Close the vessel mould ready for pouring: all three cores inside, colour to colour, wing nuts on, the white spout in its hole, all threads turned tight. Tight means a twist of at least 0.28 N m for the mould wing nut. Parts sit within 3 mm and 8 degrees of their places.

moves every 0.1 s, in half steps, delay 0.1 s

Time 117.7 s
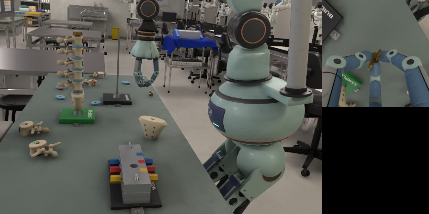C518 R491567516499600502550502413011t500484647i512506646m490506647e536430517

R494500390497486500500
R494500390498486501500
R496502388498486501500
R496502386499484498500
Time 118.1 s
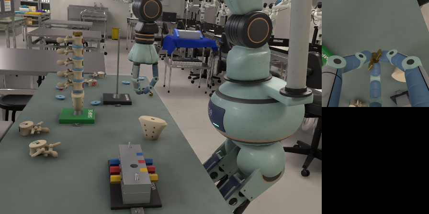C518 R490567492498600502559503419011t500484647i512506646m490506647e535432509

R494500390499484498500
R494500390497486500500
R496500388498486501500
R497502390500486500500
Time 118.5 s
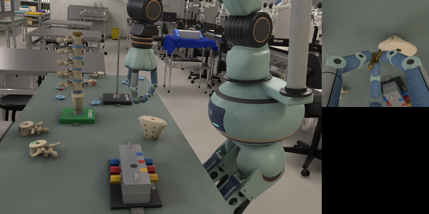C518 R490567467499600502568502427011t500484647i512506646m490506647e532436499

R497502390499486498500
R497500390497484500500
R497502393498486501500
R498506394500490500500
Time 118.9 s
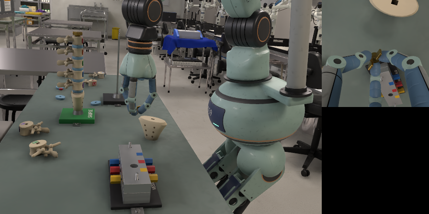C518 R490567440498600502577503436011t500484647i512506646m490506647e529444483

R497514406500492500500
R496524427498494501500i495494497m506494496
R498528456
R499526480
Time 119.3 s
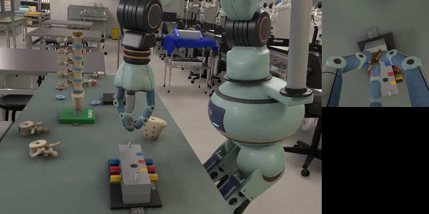C518 R489570422498600503580503440011t500484647i512506646m490506647e527450474

R499518496
hold
hold
hold
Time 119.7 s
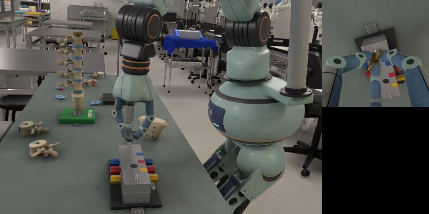C518 R489574420498600502580503440011t500484647i512506646m490506646e526453472

R502502499
R502506499
R502510499
R502514499
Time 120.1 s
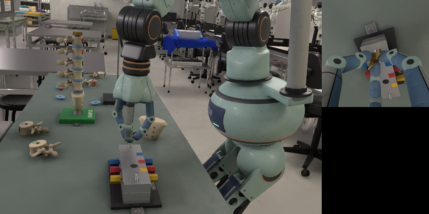C518 R489575420498600502580503440011t500484647i512506646m490506646e526454472

R502514499
R500512500
R500510500
R500506500
